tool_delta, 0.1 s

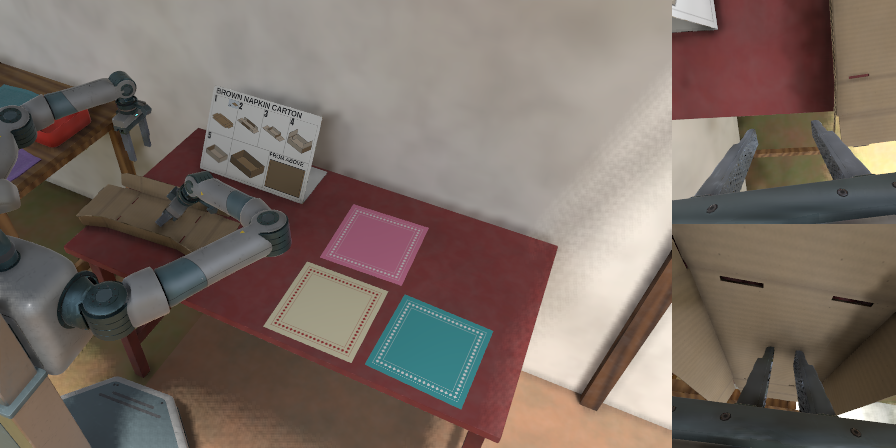R -536 1339 1366, -61 76 22, -34 0 -94, 28. L -656 1262 1623, 0 100 0, -36 0 -93, 76. Base. Camera 2158, 1 70 71, 100 -2 0

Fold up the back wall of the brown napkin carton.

R509501505499503500500 L511502513500500500500 B500500500
